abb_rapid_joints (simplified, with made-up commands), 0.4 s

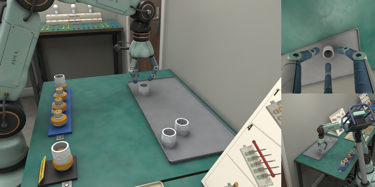R joints -17 4 92 -4 71 -23, 458 119 80, -1 1 -100, 77 64 0, 54, tips 0 -34 146, 30 17 147, -30 18 147. Torso joints 23. Base. Camera 237 -691 444, 23 86 -46, 97 -26 0
MoveAbsJ [-16.6,4.1,91.5,-3.7,71.3,-22.6], v10, fine, tool0;
g_MoveTo 53.5;
Set_thumb [0.0,-34.5,146.2];
Set_index [30.4,17.0,146.8];
Set_middle [-30.3,17.6,146.6];
Set_torso [23.0];
Set_base [0.0,0.0,0.0];

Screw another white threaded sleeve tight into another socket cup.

MoveAbsJ [-15.6,6.0,90.8,-3.5,70.0,-42.6], v50, fine, tool0;
g_MoveTo 53.9;
Set_thumb [0.0,-34.5,146.3];
Set_index [30.2,17.0,146.9];
Set_middle [-30.3,17.9,146.6];
Set_base [-0.1,0.1,0.0];
